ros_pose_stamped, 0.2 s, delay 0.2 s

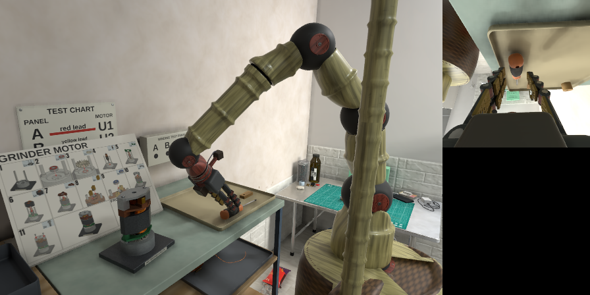R 380 215 59, 12 -66 -74, 99 16 1, 47. Camera -244 781 440, 74 -64 -22, -65 -76 0
pose: {position: {x: 0.3797, y: 0.2154, z: 0.0593}, orientation: {x: 0.606, y: 0.710, z: -0.228, w: 0.277}}
gripper: {position: 0.0474}

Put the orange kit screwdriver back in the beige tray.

pose: {position: {x: 0.3640, y: 0.2250, z: 0.1519}, orientation: {x: 0.611, y: 0.716, z: -0.084, w: 0.327}}
gripper: {position: 0.0911}
